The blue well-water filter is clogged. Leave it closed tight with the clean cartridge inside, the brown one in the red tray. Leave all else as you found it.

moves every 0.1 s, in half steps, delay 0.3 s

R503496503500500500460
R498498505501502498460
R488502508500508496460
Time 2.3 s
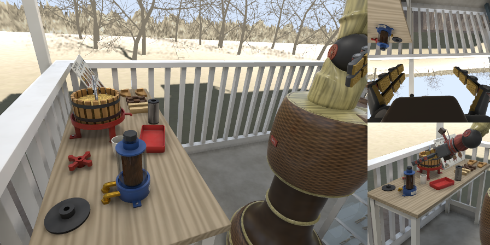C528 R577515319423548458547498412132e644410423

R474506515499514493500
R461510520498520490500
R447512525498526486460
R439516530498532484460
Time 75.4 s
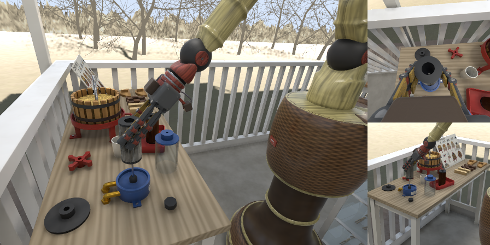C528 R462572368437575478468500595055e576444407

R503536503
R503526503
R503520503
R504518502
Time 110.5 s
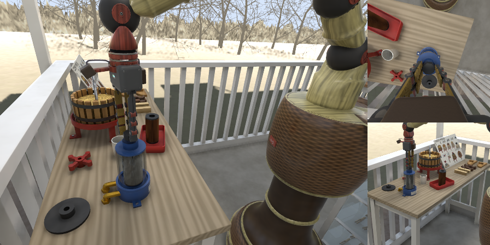C528 R464567369500600500555500417039e557459401

R503496503498392499500
R503496503498388499500
R503496503497386501500
R504496502497386501500
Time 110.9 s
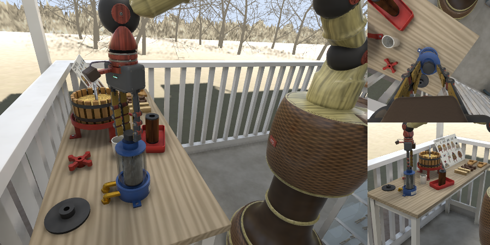C528 R463567369500600501584500446047e557459400

R504496502498386499500
R501496503498386499500
R501496503498386499500
R503496503498386499500
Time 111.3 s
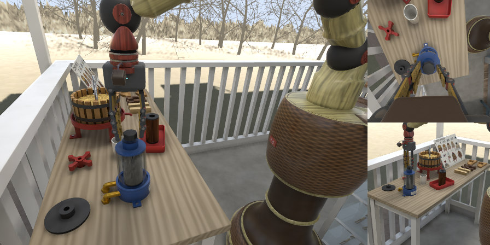C528 R464567369500600500597500525047e557459401

R504496502499386502500
R504496502499386502500
R504494502498388499500
R501494503498388499500
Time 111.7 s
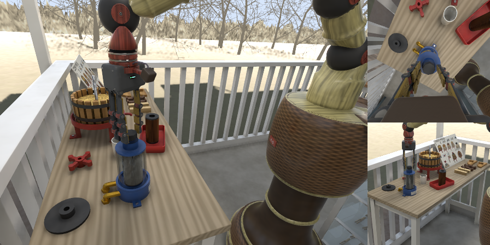C528 R463567369500600500547500588047e557459401

R501496503498386499500
R503498503498386499500
R504496502498386499500
R504496502499386502500
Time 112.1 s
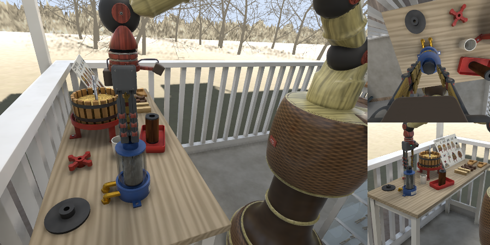C528 R463567369500600500468500595047e557459401

R504496502499386502500
R504496502498386499500
R501496503498386499500
R501496503497388501500
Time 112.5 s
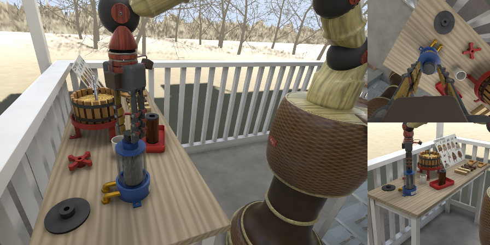C528 R464567369500600500409500541047e557459401

R503498503497388501500
R504494502498386499482
R504494502500386500500
R502496501497386501500
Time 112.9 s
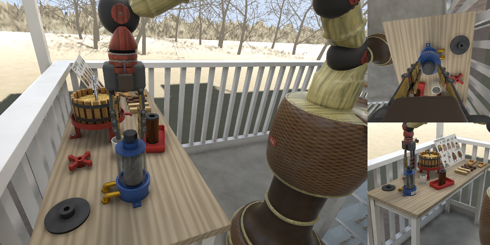C528 R463567369500600500408500461047e557459401

R504498502497386501500
R503496503498402499500
R503494503500478500500
R502496501500560500500
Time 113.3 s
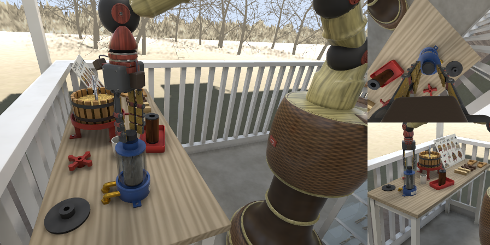C528 R463567369500600500466500406047e557459401

R502496501502606501500
R502496501502614501500
R504496502502614501500
R504496502502614501490
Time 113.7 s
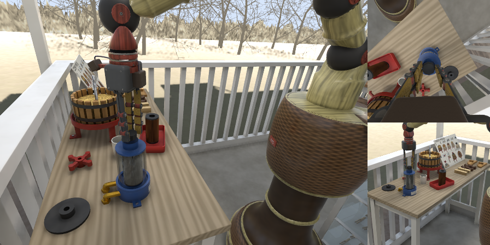C528 R464567369500600500466500406036e557459401

R504496502503614499500
R504496502503614499500
R504496502501614498500
R504496502501614498500
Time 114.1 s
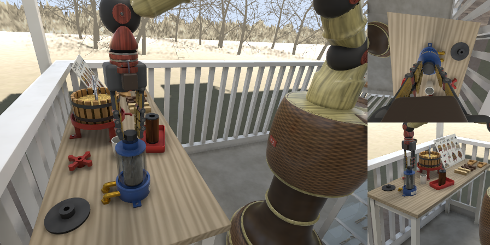C528 R463567369500600500408500462036e557459401

R504496502500614500500
R504496502500614500500
R504496502500614500500
R504496502502614501500
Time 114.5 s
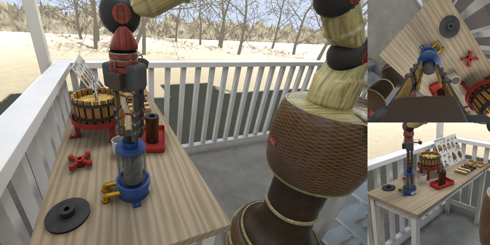C528 R463567369500600500409500542036e557459401

R504496502503614499500
R504496502503614499500
R504496502502614501500
R504496500502614501500
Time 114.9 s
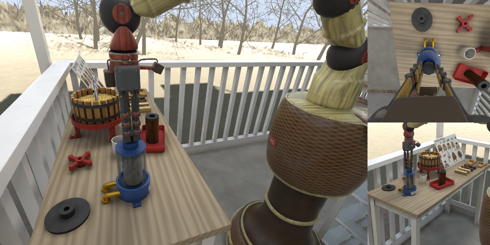C528 R463567369500600500469500595036e557459401

R503496499502614501500
R503496499502614501500
R503496499502614501500
R502496501502614501500
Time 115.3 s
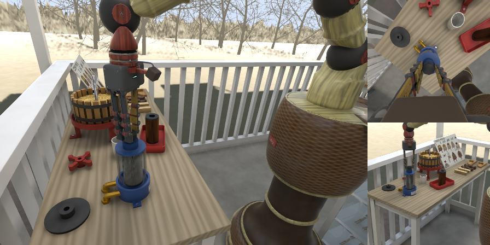C528 R463567369500600500548500588036e557459401

R502496501500614500500
R502496501500614500500
R502496501500614500500
R502496501502614501500
